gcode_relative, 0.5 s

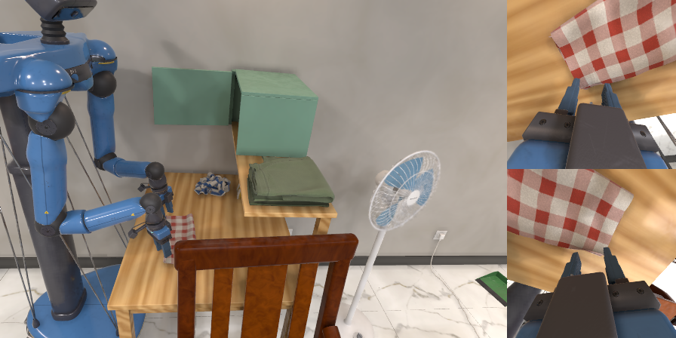R 367 -176 47, 17 2 -99, 63 -77 9, 44. L 345 55 48, 18 2 -98, -47 -88 -10, 44. Base. Camera 528 -1119 932, 14 87 -47, 99 -10 10

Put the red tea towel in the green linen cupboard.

T1 G91 G1 X3.2 Y0.2 Z0.6 A6.8 B3.3 C-43.6 S44.5
T2 G91 G1 X3.2 Y0.1 Z0.5 A-7.5 B2.1 C43.7 S43.7
